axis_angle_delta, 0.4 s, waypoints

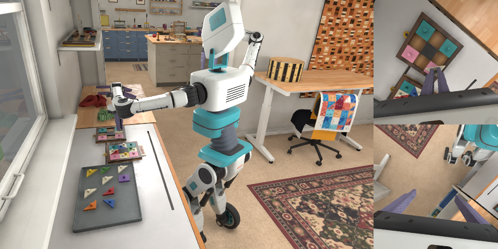R 391 -326 381, 0 0 -100, 0 100 0, 128. L 496 371 68, -1 0 -100, 27 -96 0, 11. Base. Camera -742 1094 786, 61 -66 -44, -71 -70 5

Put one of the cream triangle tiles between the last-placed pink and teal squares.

right position: -0.1 0.1 -0.1
left position: 2.0 -1.4 -0.6; rotation: 0.39 -0.53 0.75 0.5; gripper: 0.0
base: 0.1 0.0 0.0
